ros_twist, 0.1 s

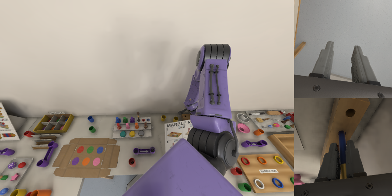R 234 -613 84, -8 -44 -89, 98 -18 0, 15. L 267 538 160, 0 0 -100, -90 44 0, 33. Base. Head -38 48. Camera 112 -49 765, 53 -41 -74, -62 -79 0

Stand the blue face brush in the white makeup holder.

right_twist: {linear: {x: 0.021, y: 0.029, z: 0.111}, angular: {x: 0.00, y: 0.01, z: 0.18}}
right_gripper: {position: 0.000}
left_twist: {linear: {x: 0.000, y: 0.000, z: 0.000}, angular: {x: 0.00, y: 0.00, z: 0.00}}
left_gripper: {position: 0.033}
cmd_vel: {linear: {x: 0.000, y: 0.000}, angular: {z: 0.00}}
head: {pan: 0.00, tilt: 0.00}
